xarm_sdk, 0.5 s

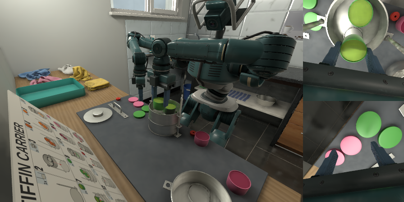R 368 -225 76, 0 0 -100, 56 83 0, 77. L 439 2 159, 0 0 -100, -1 100 0, 56. Base. Camera 815 368 433, -59 -66 -47, -75 66 1
right.set_servo_cartesian([368.4, -224.6, 76.1, 179.9, -0.3, 145.7])
right.set_gripper_position(596)
left.set_servo_cartesian([439.4, 1.9, 158.7, -180.0, -0.2, -179.5])
left.set_gripper_position(430)
base.move(0.0, 0.0, 0.0)

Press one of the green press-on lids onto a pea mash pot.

right.set_servo_cartesian([367.8, -168.4, 45.1, 179.9, -0.2, 145.2])
left.set_servo_cartesian([438.7, 2.3, 105.7, -180.0, -0.2, -179.4])
left.set_gripper_position(354)
base.move(-0.1, 0.1, 0.0)
